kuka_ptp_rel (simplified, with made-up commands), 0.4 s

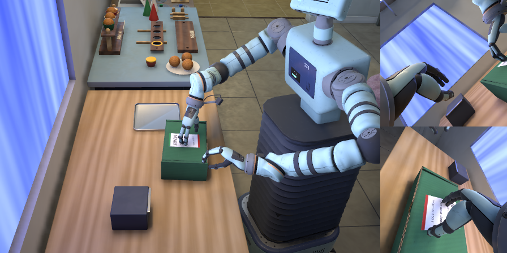R joints 64 17 -37 87 72 -103 49, 547 26 100, -8 -7 -99, 76 64 -11, 67, tips 13 0 104, 18 79 105, 4 79 105. L joints 75 87 -96 116 102 45 -38, 562 252 169, 69 -37 -61, -54 29 -79, 21, tips 12 -23 105, 18 -55 105, 3 -56 105. Torso joints 206. Base. Camera 922 1094 989, -26 -76 -60, -95 30 4

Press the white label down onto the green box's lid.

R: PTP_REL {A1 3.58, A2 0.22, A3 2.14, A4 -7.02, A5 1.42, A6 2.26, A7 -5.66}
R: GRIP(66.9)
L: PTP_REL {A1 -0.03, A2 0.19, A3 0.00, A4 0.28, A5 -0.02, A6 0.12, A7 -0.15}
L: GRIP(20.9)
